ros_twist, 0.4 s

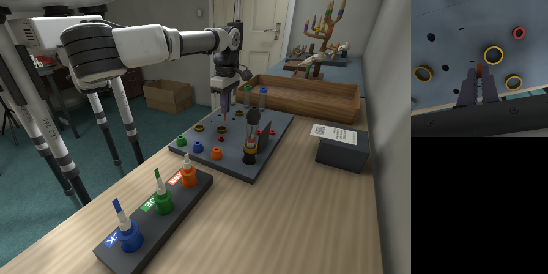R 634 230 98, 0 0 -100, -1 -100 0, 8. Camera 947 -325 387, -50 68 -54, 82 57 -4

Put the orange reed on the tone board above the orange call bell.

twist: {linear: {x: 0.045, y: -0.212, z: 0.092}, angular: {x: 0.00, y: 0.05, z: 0.02}}
gripper: {position: 0.008}
